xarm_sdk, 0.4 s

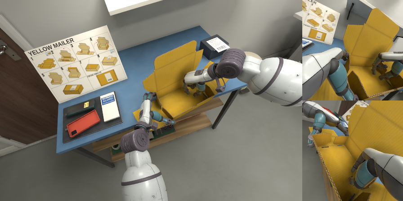R 747 -65 802, 0 0 -100, 76 65 0, 4, tips 22 40 152, 24 76 153, 8 54 91. L 723 96 811, 17 -80 -57, -98 -14 -11, 119, tips 18 31 142, 29 -146 143, 6 -147 143. Base. Camera 377 206 1426, 55 -8 -83, -33 -94 -12
right.set_servo_cartesian([747.2, -64.8, 802.2, 180.0, -0.1, 130.8])
right.set_gripper_position(32)
right.move_thumb(21.7, 40.3, 151.8)
right.move_index(23.8, 76.2, 153.2)
right.move_middle(8.5, 54.1, 90.9)
left.set_servo_cartesian([722.7, 95.8, 811.2, -169.3, -54.5, -90.9])
left.set_gripper_position(850)
left.move_thumb(17.6, 30.9, 141.7)
left.move_index(29.3, -145.8, 143.0)
left.move_middle(5.8, -146.8, 143.3)
base.move(0.0, 0.0, 0.0)

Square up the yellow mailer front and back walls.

right.set_servo_cartesian([743.8, -67.0, 782.3, 181.3, -0.1, 131.0])
right.set_gripper_position(79)
right.move_thumb(20.9, 35.9, 153.0)
right.move_index(22.8, 80.1, 154.5)
right.move_middle(8.4, 54.2, 90.7)
left.set_servo_cartesian([723.8, 92.2, 815.3, -175.7, -54.9, -85.3])
left.move_thumb(25.1, 30.2, 141.7)
left.move_index(30.7, -143.4, 144.3)
base.move(0.1, -0.1, 0.0)
